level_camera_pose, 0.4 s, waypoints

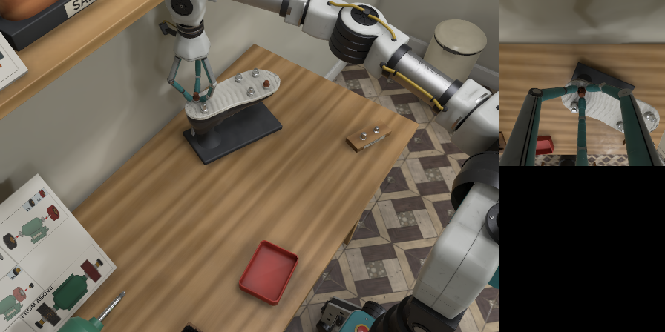R -108 888 857, 0 100 0, 91 0 42, 20, tips 0 -16 200, 15 8 200, -14 9 200. Base. Camera 1071, 2 81 58, 100 -3 0
R473722464500600500591500542020t500500500i500500500m500500500 B500500500

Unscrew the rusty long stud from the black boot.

R473722464500600500585500447020m500499500
